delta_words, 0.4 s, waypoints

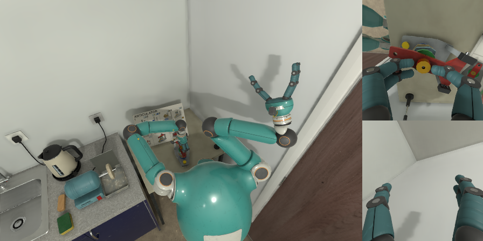R 298 363 560, -23 -77 60, 68 -56 -47, 126, tips 0 -75 146, 12 74 147, -12 74 147. L -46 1072 772, 0 100 0, -50 0 87, 31, tips 0 25 129, 12 -23 131, -12 -24 131. Base. Camera 2045, -4 72 70, 100 5 0

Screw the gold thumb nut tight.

R away 1i500500500m500500500 L ccw 52 close 9t500495500i500505500m500505500 B500500500
